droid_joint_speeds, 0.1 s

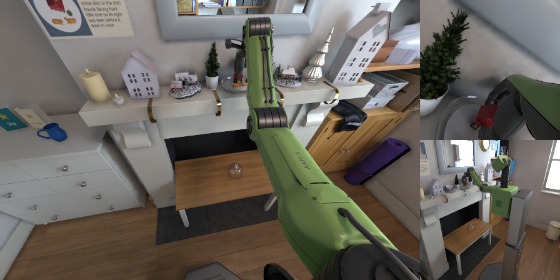R joints 78 13 55 -87 5, 755 -310 808, 15 -3 -99, 95 -28 16, 40, tips 15 19 124, 24 74 125, 6 74 125, -10 40 63. Torso joints 779. Base. Head -14 45. Camera 129 -20 1067, 69 -17 -70, -25 -97 0

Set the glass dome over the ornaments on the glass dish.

[0.09, 0.00, 0.00, -0.09, -0.02, 0.58, 0.000, 0.000, 0.000, 0.000, 0.000, 0.000, 0.000, 0.000, 0.000, 0.000, 0.000, 0.000, 0.000, 0.000, 0.000, 0.00, 0.00, 0.00]
